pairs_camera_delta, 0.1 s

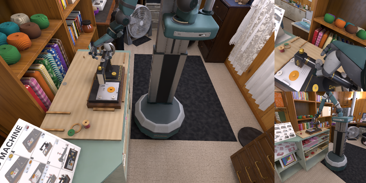R -191 -168 811, -4 88 46, -100 -3 -4, 20, tips 17 22 107, 17 72 108, 6 44 74. Base. Camera 1606, 2 -66 -75

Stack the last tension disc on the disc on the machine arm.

position x=+1 y=-14 z=-15 grip=+1 thumb thumb_x=+0 thumb_y=+0 thumb_z=+0 index index_x=+0 index_y=+1 index_z=+0 middle middle_x=+0 middle_y=+0 middle_z=+0 | base forward=+0 left=+0 turn_left=+0.0
